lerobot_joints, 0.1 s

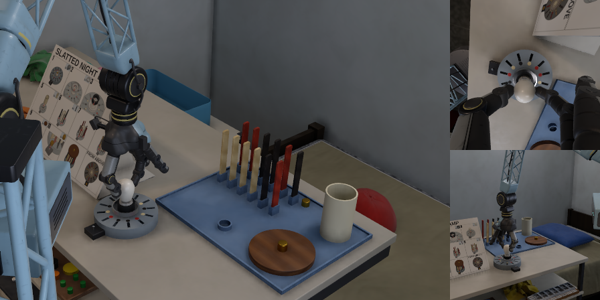R joints 7 52 -6 114 20 15 1, 618 -126 109, -1 0 -100, 85 -53 -1, 40, tips 0 -33 176, 30 109 170, 0 30 178, -30 112 167. Torso joints 728. Base. Camera -799 -397 1053, 86 2 -51, 5 -100 5
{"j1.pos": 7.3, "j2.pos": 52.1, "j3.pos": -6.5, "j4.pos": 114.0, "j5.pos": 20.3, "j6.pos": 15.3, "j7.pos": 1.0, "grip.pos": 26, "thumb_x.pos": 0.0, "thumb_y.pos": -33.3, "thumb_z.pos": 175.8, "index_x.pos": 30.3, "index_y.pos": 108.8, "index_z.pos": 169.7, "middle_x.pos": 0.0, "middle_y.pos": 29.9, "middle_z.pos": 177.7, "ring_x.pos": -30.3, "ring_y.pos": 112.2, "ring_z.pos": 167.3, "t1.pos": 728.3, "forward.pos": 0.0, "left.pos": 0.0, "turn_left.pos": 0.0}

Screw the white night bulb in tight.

{"j1.pos": 6.3, "j2.pos": 52.3, "j3.pos": -7.7, "j4.pos": 113.9, "j5.pos": 23.6, "j6.pos": 15.7, "j7.pos": 5.6, "grip.pos": 17, "thumb_x.pos": 0.0, "thumb_y.pos": -24.5, "thumb_z.pos": 174.0, "index_x.pos": 30.3, "index_y.pos": 109.4, "index_z.pos": 169.1, "middle_x.pos": 0.0, "middle_y.pos": 19.1, "middle_z.pos": 174.8, "ring_x.pos": -30.3, "ring_y.pos": 109.5, "ring_z.pos": 169.1, "t1.pos": 728.3, "forward.pos": 0.0, "left.pos": 0.0, "turn_left.pos": 0.0}
